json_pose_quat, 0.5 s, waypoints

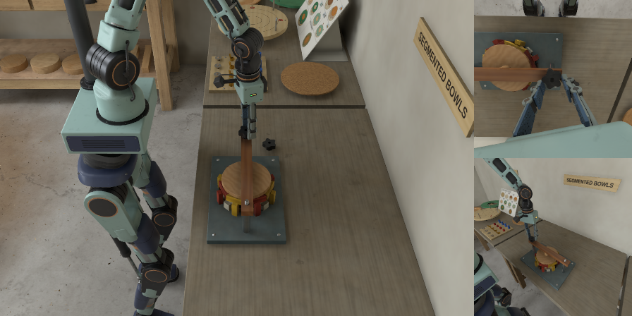R 394 18 168, 3 0 -100, -28 96 0, 43. Base. Camera 367 -1033 1042, -1 72 -69, 100 0 0
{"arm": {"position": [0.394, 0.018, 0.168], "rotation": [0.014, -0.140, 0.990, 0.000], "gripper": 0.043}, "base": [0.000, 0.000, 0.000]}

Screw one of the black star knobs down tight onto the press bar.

{"arm": {"position": [0.386, 0.016, 0.166], "rotation": [0.000, -0.135, 0.991, 0.002], "gripper": 0.060}}
